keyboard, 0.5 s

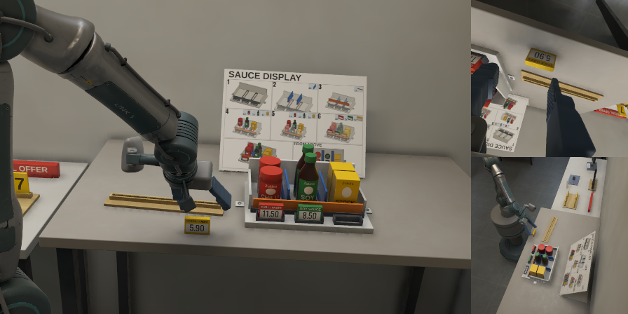R -82 503 949, 2 80 59, -100 0 3, 80. Base. Camera 581, 2 38 92, 100 -5 0

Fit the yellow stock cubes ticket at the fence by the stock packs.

> a7 f6 s1
